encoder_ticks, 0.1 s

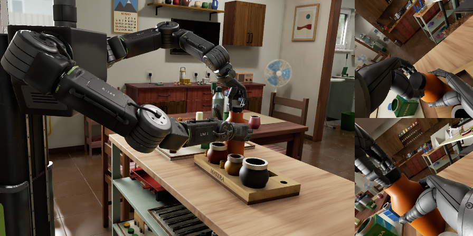R joints 56 -7 -76 54 52 -6 82, 574 270 148, -11 96 -26, 99 11 -2, 75, tips 13 -5 105, 18 82 106, 4 82 106, -10 82 103, -24 89 85. L joints 116 46 -124 104 65 -76 100, 571 273 228, 1 2 -100, -78 -63 -2, 43, tips 13 -11 104, 20 -67 105, 5 -67 105, -8 -34 56, -18 -32 50. Torso joints 797. Base. Camera 479 -873 426, -11 97 -21, 99 12 4
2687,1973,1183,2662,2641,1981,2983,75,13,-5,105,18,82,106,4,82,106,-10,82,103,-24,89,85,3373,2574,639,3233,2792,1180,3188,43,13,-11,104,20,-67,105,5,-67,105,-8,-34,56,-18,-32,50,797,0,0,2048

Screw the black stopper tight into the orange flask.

2689,1972,1176,2657,2646,1987,2983,60,9,25,106,17,64,108,3,71,105,-10,75,103,-24,89,85,3372,2575,639,3232,2791,1185,3182,26,13,-16,104,20,-64,105,5,-63,105,-8,-34,56,-18,-32,50,797,0,0,2048
